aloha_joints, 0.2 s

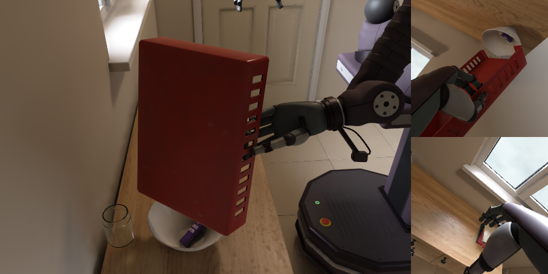R joints -39 3 -6 120 -52 45 61, 528 -80 357, 0 0 -100, 100 0 0, 114, tips 15 -24 137, 21 109 141, 4 109 141, -13 110 136, -28 111 118. L joints 19 19 -22 111 -51 -44 -91, 646 620 300, 80 60 6, -56 70 45, 0, tips 21 -55 131, 26 -68 144, 4 -58 145, -13 -53 137, -27 -50 120. Torso joints 525. Camera 746 1143 694, -1 -82 -57, -100 4 -3
[0.329, 0.338, -0.392, 1.943, -0.892, -0.774, -1.584, 0.00, 0.021, -0.055, 0.131, 0.026, -0.068, 0.144, 0.004, -0.058, 0.145, -0.013, -0.053, 0.137, -0.027, -0.050, 0.120, -0.682, 0.059, -0.099, 2.089, -0.900, 0.788, 1.058, 1.00, 0.015, -0.024, 0.137, 0.021, 0.109, 0.141, 0.004, 0.109, 0.141, -0.013, 0.110, 0.136, -0.028, 0.111, 0.118, 0.525]

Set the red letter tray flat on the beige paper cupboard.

[0.302, 0.298, -0.375, 1.956, -0.907, -0.692, -1.496, 0.00, 0.016, -0.076, 0.117, 0.025, -0.057, 0.141, 0.005, -0.045, 0.138, -0.012, -0.046, 0.134, -0.026, -0.045, 0.118, -0.682, 0.058, -0.099, 2.090, -0.900, 0.787, 1.058, 1.00, 0.015, -0.024, 0.137, 0.021, 0.109, 0.141, 0.004, 0.109, 0.141, -0.013, 0.110, 0.136, -0.028, 0.111, 0.118, 0.525]
